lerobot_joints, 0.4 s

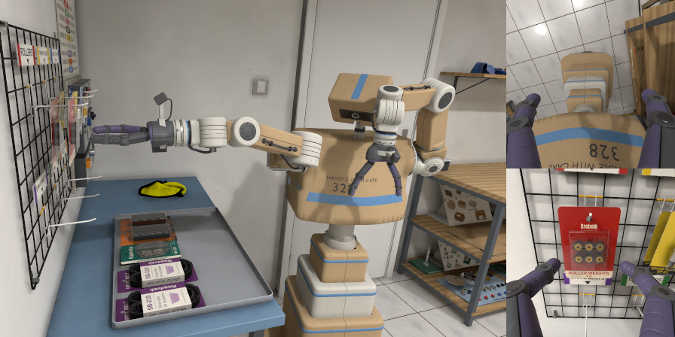R joints 111 -5 81 77 13 6 -14, 459 -763 416, 21 -98 -2, -98 -21 0, 76, tips 0 -47 146, 0 46 147. L joints 160 -16 -111 81 -49 69 -68, 281 -42 237, 0 0 -100, 0 -100 0, 126, tips 0 75 146, 0 -74 147. Torso joints 383. Base. Camera 1189 -555 566, -95 15 -28, 13 99 7
{"right_j1.pos": 111.1, "right_j2.pos": -4.5, "right_j3.pos": 80.9, "right_j4.pos": 77.0, "right_j5.pos": 13.3, "right_j6.pos": 5.9, "right_j7.pos": -14.5, "right_grip.pos": 60, "right_thumb_x.pos": 0.0, "right_thumb_y.pos": -46.9, "right_thumb_z.pos": 146.1, "right_index_x.pos": 0.0, "right_index_y.pos": 45.8, "right_index_z.pos": 146.9, "left_j1.pos": 160.2, "left_j2.pos": -16.4, "left_j3.pos": -111.0, "left_j4.pos": 80.8, "left_j5.pos": -49.5, "left_j6.pos": 68.5, "left_j7.pos": -68.4, "left_grip.pos": 100, "left_thumb_x.pos": 0.0, "left_thumb_y.pos": 74.6, "left_thumb_z.pos": 146.0, "left_index_x.pos": 0.0, "left_index_y.pos": -74.1, "left_index_z.pos": 146.5, "t1.pos": 382.6, "forward.pos": 0.0, "left.pos": 0.0, "turn_left.pos": 0.0}

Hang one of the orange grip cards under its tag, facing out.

{"right_j1.pos": 117.4, "right_j2.pos": -10.2, "right_j3.pos": 81.1, "right_j4.pos": 92.5, "right_j5.pos": 28.1, "right_j6.pos": 3.8, "right_j7.pos": -24.0, "right_grip.pos": 60, "right_thumb_x.pos": 0.0, "right_thumb_y.pos": -46.6, "right_thumb_z.pos": 146.0, "right_index_x.pos": 0.0, "right_index_y.pos": 45.7, "right_index_z.pos": 146.8, "left_j1.pos": 160.3, "left_j2.pos": -16.6, "left_j3.pos": -111.0, "left_j4.pos": 80.5, "left_j5.pos": -49.5, "left_j6.pos": 68.6, "left_j7.pos": -68.4, "left_grip.pos": 100, "left_thumb_x.pos": 0.0, "left_thumb_y.pos": 74.6, "left_thumb_z.pos": 146.0, "left_index_x.pos": 0.0, "left_index_y.pos": -74.1, "left_index_z.pos": 146.5, "t1.pos": 382.7, "forward.pos": 0.0, "left.pos": 0.0, "turn_left.pos": 0.0}
